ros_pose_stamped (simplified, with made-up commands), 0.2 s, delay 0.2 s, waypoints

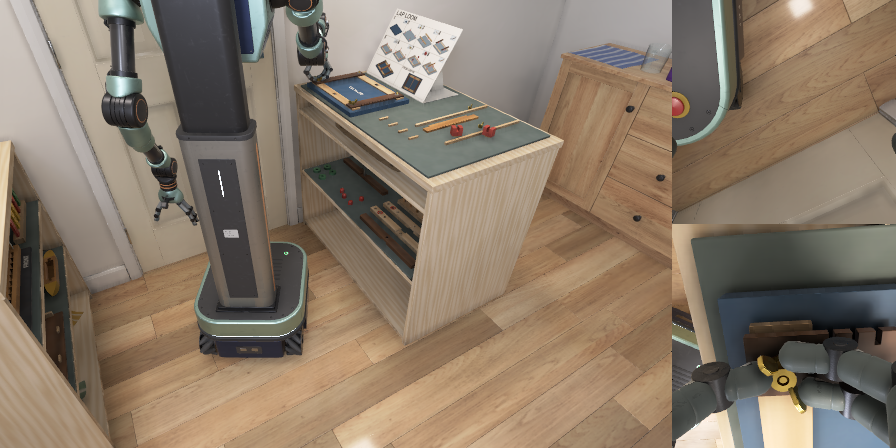R 612 -252 842, 0 0 -100, 49 -87 0, 8, tips 0 -15 129, 12 6 130, -12 15 131. L 80 286 488, 0 6 -100, 3 100 6, 126, tips 0 75 145, 12 -74 147, -12 -74 147. Base. Camera -1184 -337 1480, 78 0 -62, 1 -100 0
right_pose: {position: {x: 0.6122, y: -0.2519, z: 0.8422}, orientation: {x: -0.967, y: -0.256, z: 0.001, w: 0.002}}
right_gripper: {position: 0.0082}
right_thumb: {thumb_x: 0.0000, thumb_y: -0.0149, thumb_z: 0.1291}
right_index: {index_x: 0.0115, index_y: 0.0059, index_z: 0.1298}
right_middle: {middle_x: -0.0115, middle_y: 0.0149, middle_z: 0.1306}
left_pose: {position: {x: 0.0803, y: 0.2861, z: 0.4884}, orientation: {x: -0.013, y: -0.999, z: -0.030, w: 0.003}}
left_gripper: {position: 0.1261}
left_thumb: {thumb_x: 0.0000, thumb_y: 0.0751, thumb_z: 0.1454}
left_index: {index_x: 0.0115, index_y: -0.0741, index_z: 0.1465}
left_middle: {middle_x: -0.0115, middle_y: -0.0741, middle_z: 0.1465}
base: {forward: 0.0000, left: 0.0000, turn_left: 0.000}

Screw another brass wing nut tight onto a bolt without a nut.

right_pose: {position: {x: 0.6102, y: -0.2539, z: 0.8422}, orientation: {x: -0.985, y: 0.172, z: 0.000, w: 0.001}}
right_gripper: {position: 0.0042}
right_thumb: {thumb_x: 0.0000, thumb_y: -0.0127, thumb_z: 0.1281}
right_index: {index_x: 0.0115, index_y: 0.0062, index_z: 0.1298}
right_middle: {middle_x: -0.0115, middle_y: 0.0113, middle_z: 0.1290}
left_pose: {position: {x: 0.0798, y: 0.2865, z: 0.4878}, orientation: {x: -0.012, y: -0.999, z: -0.030, w: 0.002}}
base: {forward: -0.0004, left: -0.0001, turn_left: 0.000}
